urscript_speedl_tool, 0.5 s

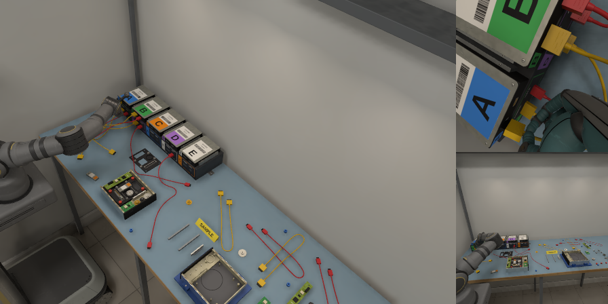R -419 1119 1352, -35 16 92, 24 97 -8, 0, tips 14 34 92, 16 44 92, 6 38 53. Base. Camera 1203, 7 72 70, 99 -10 0

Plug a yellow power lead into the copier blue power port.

speedl(in_tool([0.006, 0.001, 0.003, 0.00, 0.00, 0.00]), a=5)
rq_move(255)
set_thumb([0.000, 0.000, 0.000])
set_index([0.000, 0.000, 0.000])
set_middle([0.000, 0.000, 0.000])
set_base([0.000, 0.000, 0.000])
